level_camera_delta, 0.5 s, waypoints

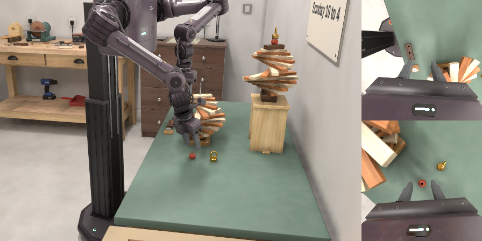R 58 565 1283, 26 94 23, 65 0 -76, 47. L 22 477 1620, 1 100 2, 92 0 -39, 48. Base. Camera 627, 1 34 94, 100 -2 0

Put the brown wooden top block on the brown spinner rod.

R500500500 L443600487497470501500 B500500500
